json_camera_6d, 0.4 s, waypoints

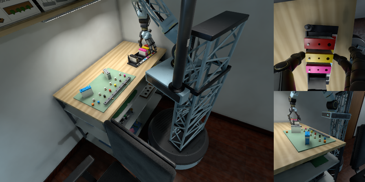R 90 -440 1435, 9 72 69, 75 40 -52, 88, tips 0 -58 177, 30 100 174, 0 53 178, -30 100 174. Base. Camera 1606, -9 -71 -70
{"arm": {"position": [0.090, -0.440, 1.435], "rotation": [0.650, -0.567, 0.506, 0.754, 0.402, -0.520], "gripper": 0.088, "thumb": [0.000, -0.058, 0.177], "index": [0.030, 0.100, 0.174], "middle": [0.000, 0.053, 0.178], "ring": [-0.030, 0.100, 0.174]}, "base": [0.000, 0.000, 0.000]}

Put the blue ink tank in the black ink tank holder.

{"arm": {"position": [0.065, -0.438, 1.402], "rotation": [0.558, -0.610, 0.562, 0.824, 0.332, -0.459], "gripper": 0.087, "thumb": [0.000, -0.060, 0.177], "index": [0.030, 0.122, 0.160], "middle": [0.000, 0.039, 0.177], "ring": [-0.030, 0.120, 0.161]}, "base": [0.000, 0.000, 0.000]}
